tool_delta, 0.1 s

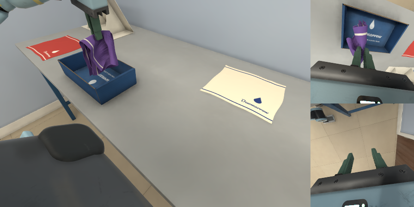R 462 235 -61, 0 100 1, 67 -1 74, 51. L -187 166 478, -9 98 17, -74 -18 65, 9. Base. Head 42 45. Camera 376, 0 71 71, 100 0 0

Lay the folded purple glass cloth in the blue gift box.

R500500500 L502525526505503500497 B500500500 E500500
